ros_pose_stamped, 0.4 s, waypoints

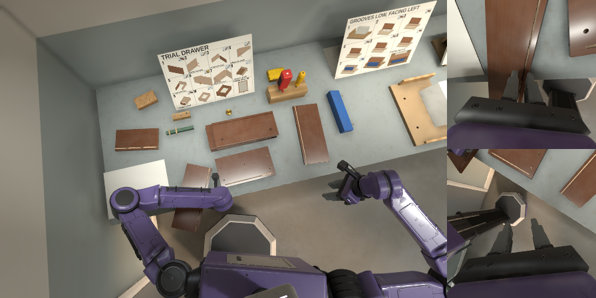R 366 -254 1118, -4 33 -94, 84 -50 -22, 40. L 325 213 873, 5 39 -92, -13 -91 -39, 18. Base. Camera 274 109 2008, 24 3 -97, 7 -100 -1
right_pose: {position: {x: 0.3663, y: -0.2536, z: 1.1175}, orientation: {x: -0.865, y: -0.472, z: -0.060, w: 0.157}}
right_gripper: {position: 0.0404}
left_pose: {position: {x: 0.3250, y: 0.2130, z: 0.8727}, orientation: {x: -0.977, y: 0.070, z: -0.010, w: 0.199}}
left_gripper: {position: 0.0177}
base: {forward: 0.0000, left: 0.0000, turn_left: 0.000}

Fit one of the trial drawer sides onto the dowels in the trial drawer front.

right_pose: {position: {x: 0.3642, y: -0.2237, z: 1.0075}, orientation: {x: -0.768, y: -0.630, z: 0.072, w: -0.092}}
right_gripper: {position: 0.0407}
left_pose: {position: {x: 0.3349, y: 0.2138, z: 0.8767}, orientation: {x: -0.978, y: 0.067, z: -0.011, w: 0.199}}
base: {forward: -0.0001, left: 0.0000, turn_left: 0.001}
